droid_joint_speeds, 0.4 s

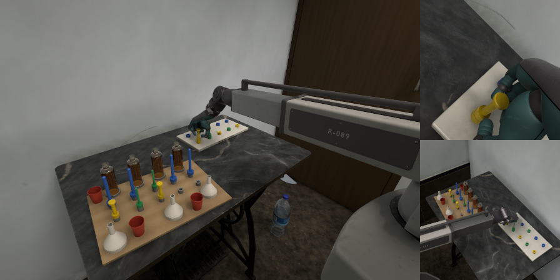R joints -5 84 211 21 -57 -29, 801 146 45, -11 7 -99, 87 48 -7, 12, tips 17 26 104, 18 70 105, 7 36 84, -8 31 75, -18 32 67. Torso joints 561. Base. Camera 14 493 499, 78 -40 -48, -45 -89 1

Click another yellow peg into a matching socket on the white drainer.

[-0.07, 0.21, -0.056, -0.15, -0.13, 0.30, 0.88, 0.000, 0.000, 0.000, 0.000, 0.000, 0.000, 0.000, 0.000, 0.004, 0.000, 0.003, 0.009, -0.001, 0.003, 0.003, 0.000, 0.000, 0.000, 0.000]
